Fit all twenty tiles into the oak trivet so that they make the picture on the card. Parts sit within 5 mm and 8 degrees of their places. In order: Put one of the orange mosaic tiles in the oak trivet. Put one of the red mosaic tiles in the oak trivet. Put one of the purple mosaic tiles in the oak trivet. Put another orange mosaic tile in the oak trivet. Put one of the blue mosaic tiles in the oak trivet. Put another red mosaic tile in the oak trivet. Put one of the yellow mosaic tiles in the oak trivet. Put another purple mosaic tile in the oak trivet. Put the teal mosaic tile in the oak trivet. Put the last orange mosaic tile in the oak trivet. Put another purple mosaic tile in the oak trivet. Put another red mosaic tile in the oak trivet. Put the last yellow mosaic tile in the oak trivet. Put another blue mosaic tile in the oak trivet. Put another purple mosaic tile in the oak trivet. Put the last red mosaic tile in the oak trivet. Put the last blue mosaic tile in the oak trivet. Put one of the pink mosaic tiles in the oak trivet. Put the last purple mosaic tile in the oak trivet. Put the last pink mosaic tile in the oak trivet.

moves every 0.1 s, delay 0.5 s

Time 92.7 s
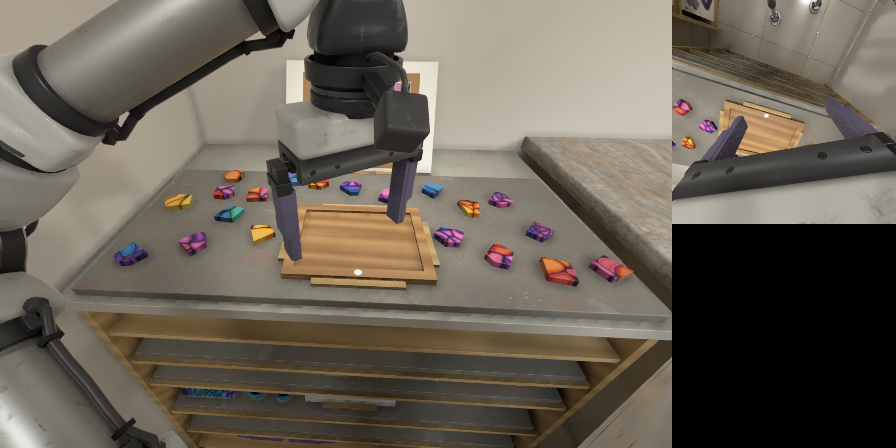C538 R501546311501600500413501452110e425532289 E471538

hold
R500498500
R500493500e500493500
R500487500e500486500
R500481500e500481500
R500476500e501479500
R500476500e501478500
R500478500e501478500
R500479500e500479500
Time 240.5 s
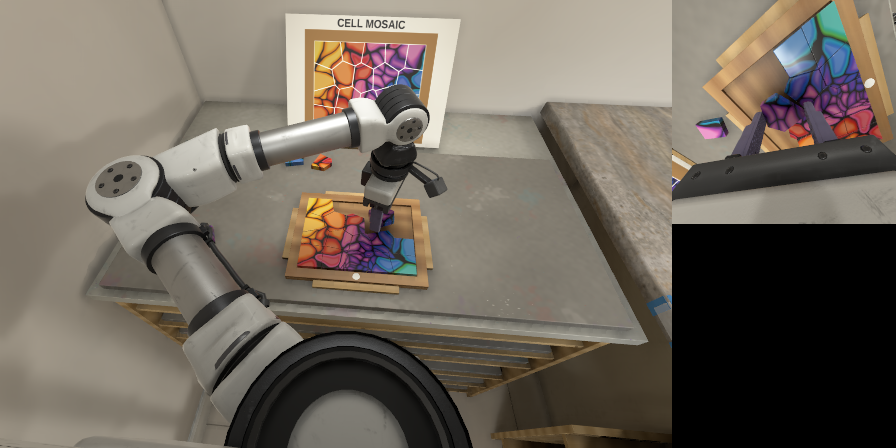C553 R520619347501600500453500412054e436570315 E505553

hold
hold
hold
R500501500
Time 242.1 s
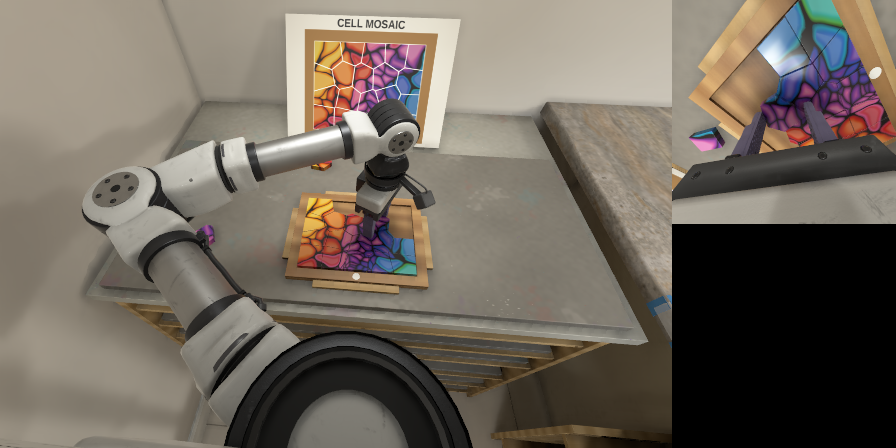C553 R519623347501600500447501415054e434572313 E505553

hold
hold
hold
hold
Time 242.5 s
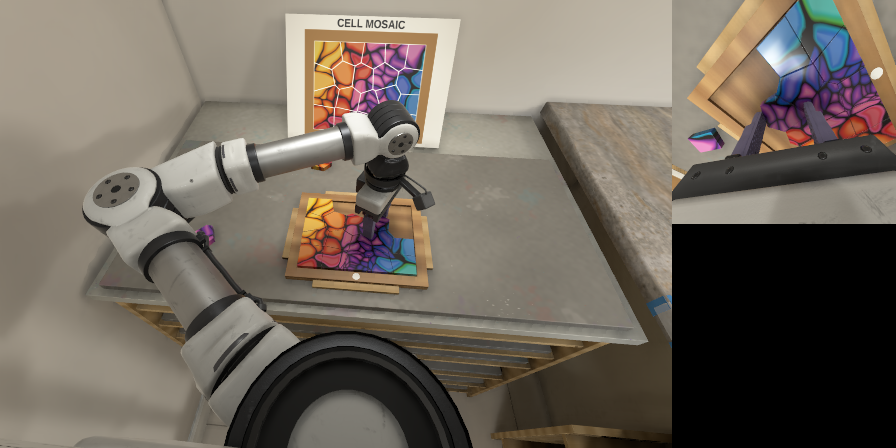C553 R519624347501600500447501415064e434572313 E505553

R500495500
R500488501500499500500
R497483506500495500500
R493482513500489500500
R487486523500479500500
R483491531500471500500e501495500
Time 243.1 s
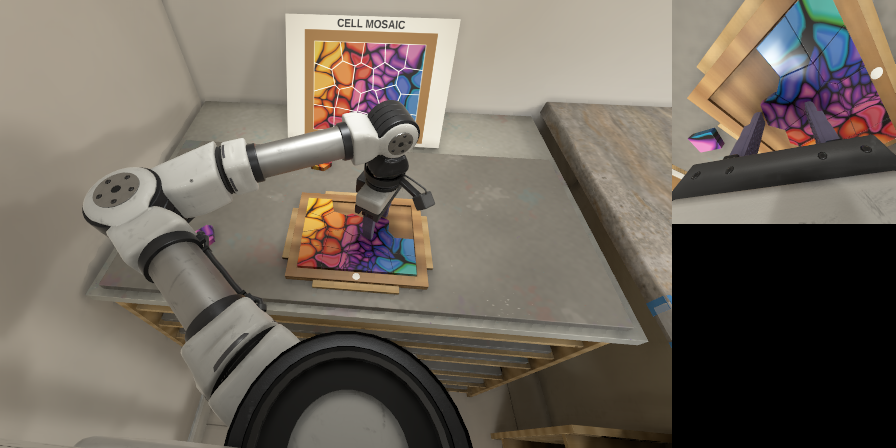C553 R519624347501600500447501415057e434572313 E505553

R480496538500466500500e501499501
R478499541500463500500
R477500542500461500500
R477500543501461500500
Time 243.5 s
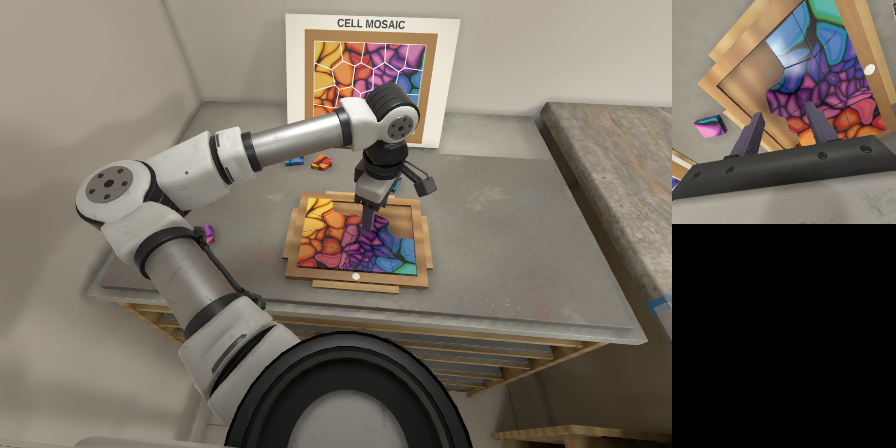C553 R517617349501600500454501411057e434569313 E505553

R477500543501462500500
R477501543501462501500
R478507542500462501500
R479513539501464500500
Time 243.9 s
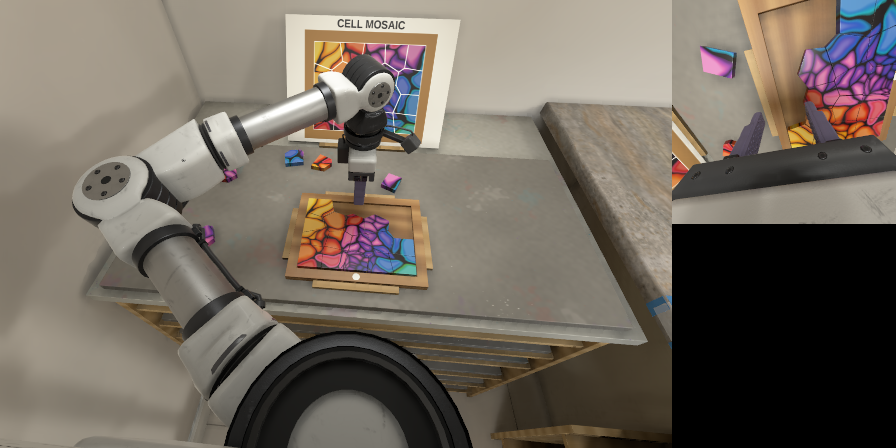C553 R509615365501600500502500400057e434568314 E505553

R482515532501471500500
R486513525501478500500
R493509516501486500500
R497506508501493500500
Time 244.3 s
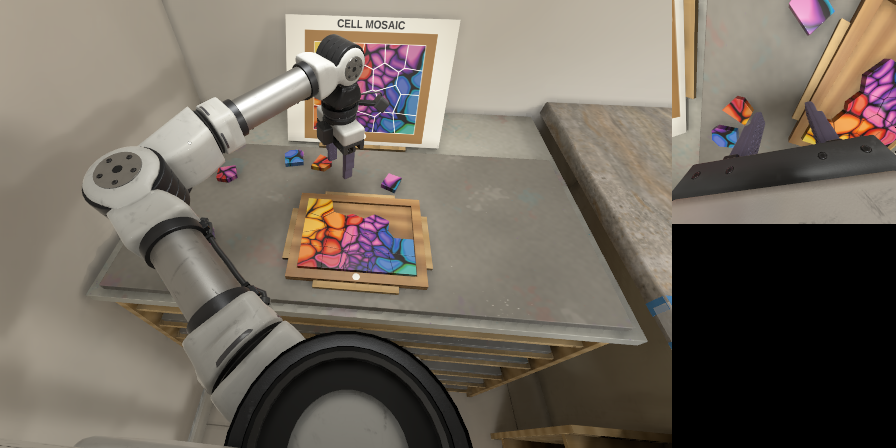C553 R499615383501600501557500418057e438566317 E505553

hold
hold
R500500500
hold
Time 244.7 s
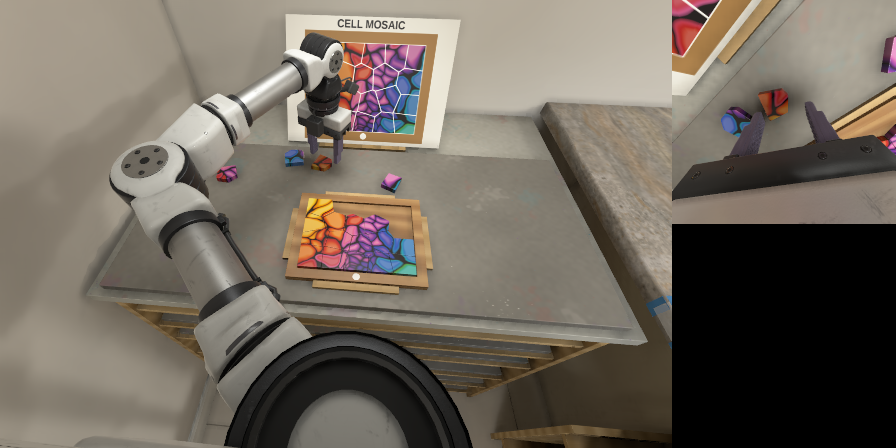C553 R491620398501600501587500450057e442568321 E505553

hold
hold
hold
R500504500
R500507500499501501500
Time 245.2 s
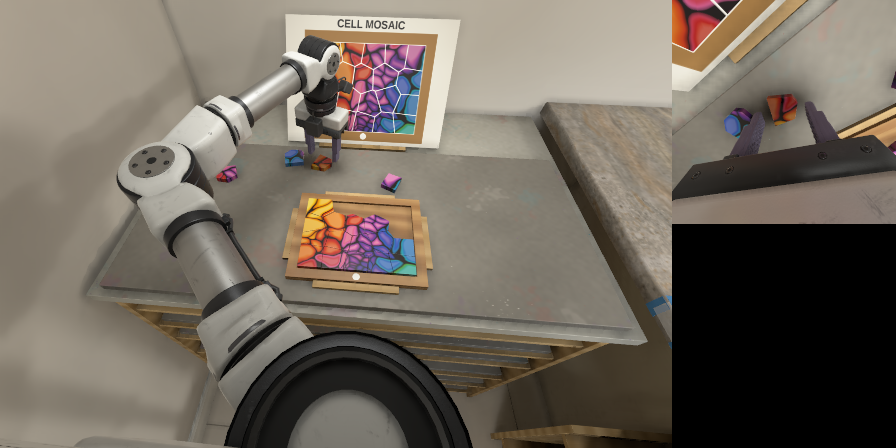C553 R490622400501600502590500456057e443569321 E505553

R500510501
R501510501
R500508500
R500504500500500500480
R500502500
R500501499
hold
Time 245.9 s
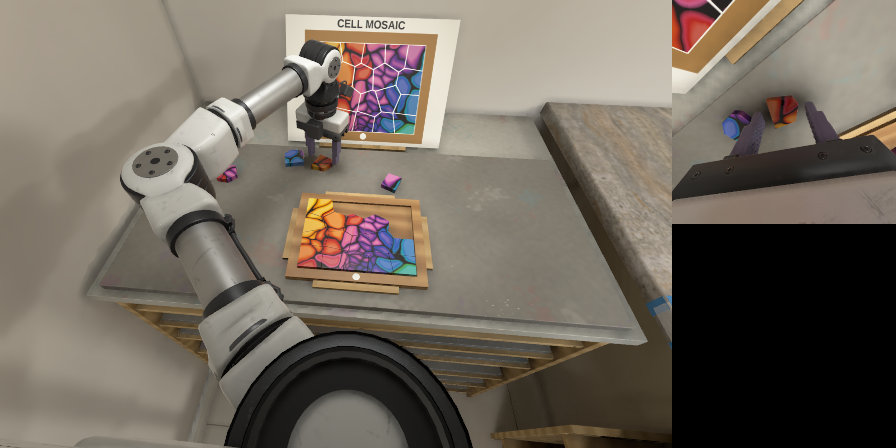C553 R490625400500600501589500455057e443570322 E505553

hold
hold
hold
R500500500500500500495
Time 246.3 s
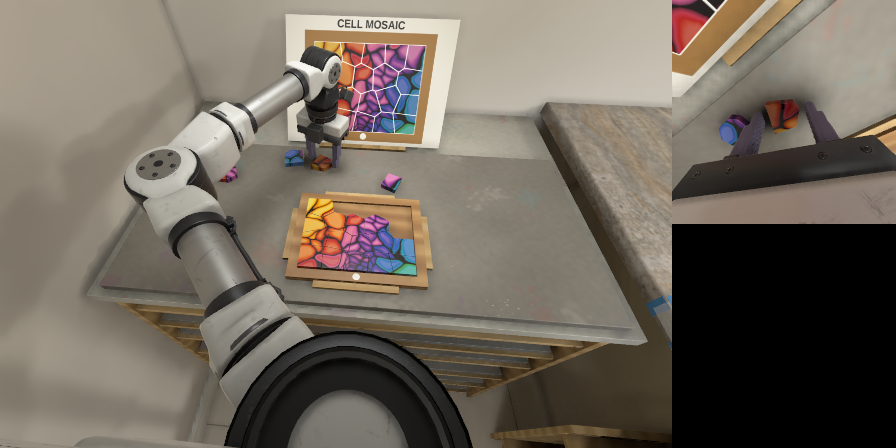C553 R490627400500600501589500455057e443571322 E505553

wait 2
R500494500
R500488499500501500500
R502483493500506500500
R505481485500512500500
R509480474500522500500
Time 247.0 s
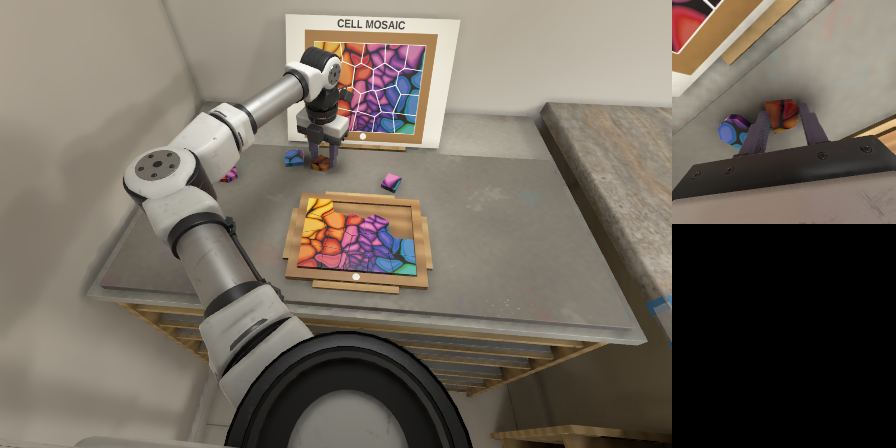C553 R490627400500600501589500455042e443571322 E505553

R512482464500531500500e483497484
R514489456499537500500
R516495452499540500500
R516501452499541500500
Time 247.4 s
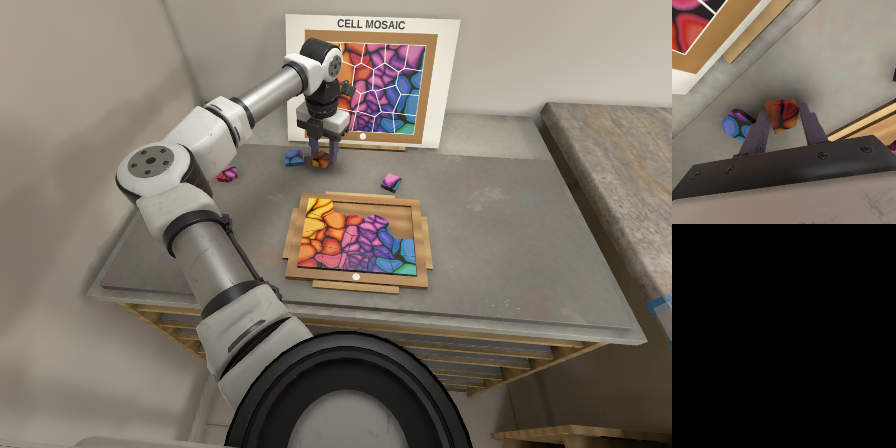C553 R491622398500600501586501450042e443569321 E505553

R515508454499539500500
R513511461499532500500
R510512471499524500500
R506509482499515499500
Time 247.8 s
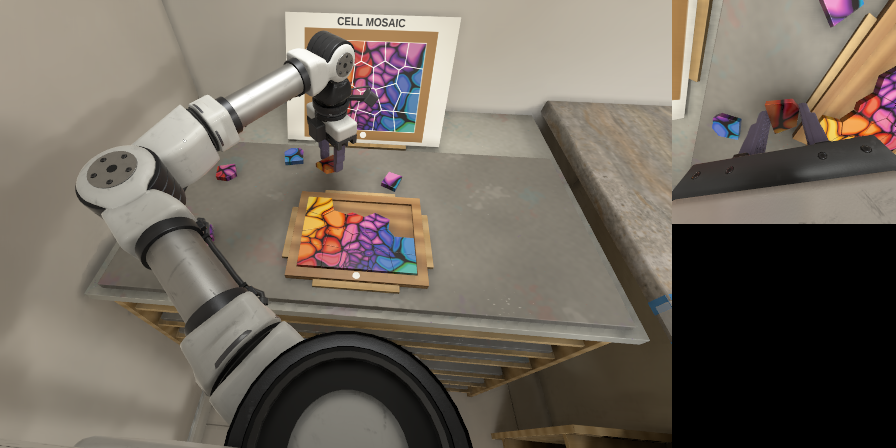C553 R496614381500600502553501416042e436565315 E505553

R503506491499508499500
hold
R501501499
hold
